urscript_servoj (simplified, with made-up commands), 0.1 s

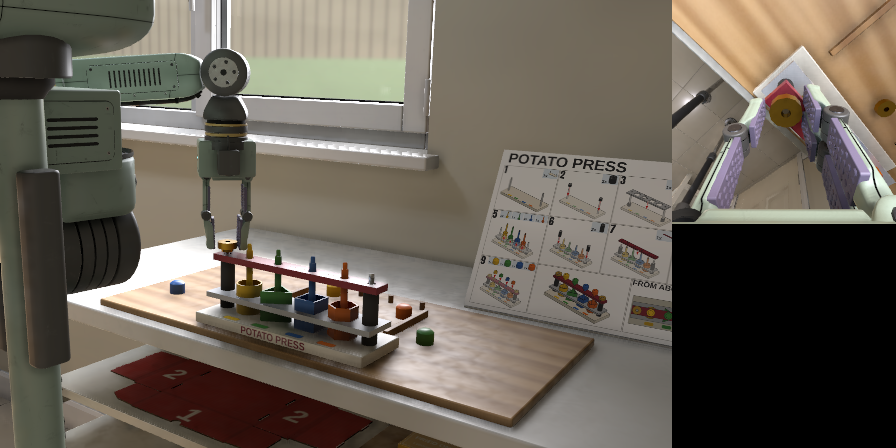R joints -89 111 63 130 57 95 -101, 528 89 942, 0 0 -100, 81 -59 0, 34. Torso joints 573. Base. Camera -202 -748 1184, 75 63 -19, 65 -76 3
servoj([-1.5557, 1.9389, 1.1076, 2.2612, 0.9959, 1.6610, -1.7633])
rq_move(182)
set_torso([0.573])
set_base([0.000, 0.000, 0.0000])

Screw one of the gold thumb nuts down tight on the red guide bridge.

servoj([-1.5611, 1.9504, 1.1114, 2.2627, 0.9915, 1.6507, -2.2817])
